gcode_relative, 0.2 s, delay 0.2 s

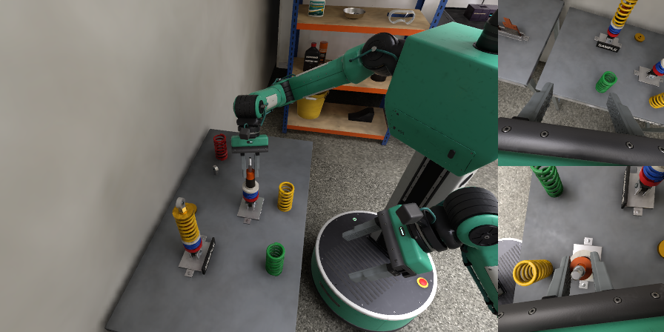R 553 -268 945, 24 41 -88, 88 -48 1, 26. L 566 135 1076, 57 -43 -70, -61 -79 0, 76. Base. Camera 872 259 1584, -37 -61 -70, -85 53 -2

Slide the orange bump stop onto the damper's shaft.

T1 G91 G1 X0.0 Y0.0 Z0.0 A0.2 B0.0 C0.0 S49.9
